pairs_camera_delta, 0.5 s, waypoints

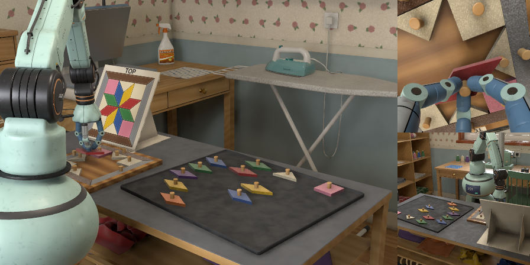R -363 46 1763, 2 95 31, 2 -31 95, 8, tips 0 -11 146, 11 7 146, -10 6 146. Base. Camera 1413, -2 -95 -30

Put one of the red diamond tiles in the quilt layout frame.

position x=-32 y=+5 z=-1 rotation rx=-0.1 ry=-2.7 rz=-0.1 grip=-8 thumb thumb_x=+0 thumb_y=+4 thumb_z=-2 index index_x=-6 index_y=-5 index_z=-3 middle middle_x=+7 middle_y=-3 middle_z=-3 | base forward=+0 left=+0 turn_left=+0.0
